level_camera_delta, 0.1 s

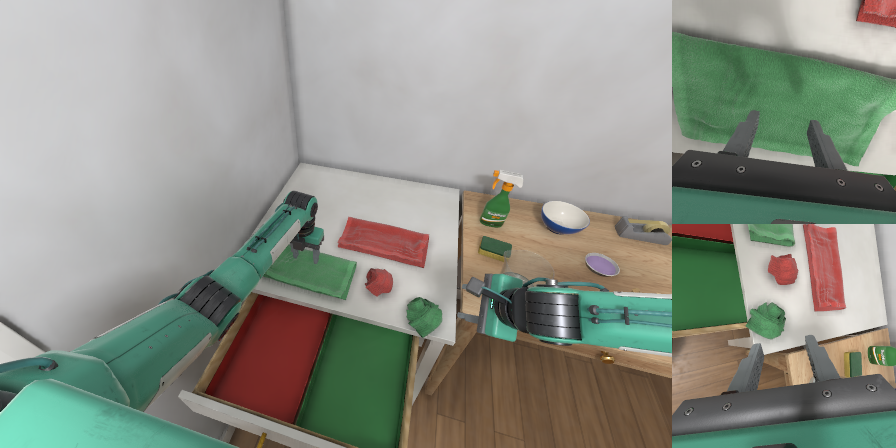R 278 588 367, -22 78 58, 24 -54 81, 50. L -95 762 638, 0 100 0, 95 0 -32, 58. Base. Head 16 44. Camera 1586, 0 70 72, 100 0 0

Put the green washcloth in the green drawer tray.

R500500500 L500522498500500500500 B500500500 E501500
